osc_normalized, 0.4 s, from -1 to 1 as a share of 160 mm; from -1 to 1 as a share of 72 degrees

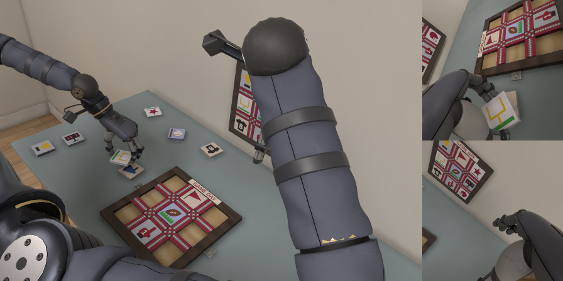R 436 -312 377, 0 0 -100, 100 0 0, 96, tips 15 -12 123, 21 106 124, 4 106 125, -13 107 122, -28 104 102. L 441 146 61, 0 1 -100, -41 91 1, 53, tips 16 -9 125, 24 -78 125, 6 -77 126, -10 -41 61, -21 -40 55. Camera 9 -491 721, 63 47 -62, 64 -77 7

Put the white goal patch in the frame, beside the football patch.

[0.000, 0.000, 0.000, 0.000, 0.000, 0.000, -1.00, 0.000, 0.000, 0.000, 0.000, 0.000, 0.000, 0.000, 0.000, 0.000, 0.000, 0.000, 0.000, 0.000, 0.000, 0.000, -0.057, -0.354, -0.008, 0.003, -0.006, 0.304, 0.20, 0.000, 0.000, 0.000, 0.000, 0.000, 0.000, 0.000, 0.000, 0.000, 0.000, 0.000, 0.000, 0.000, 0.000, 0.000]
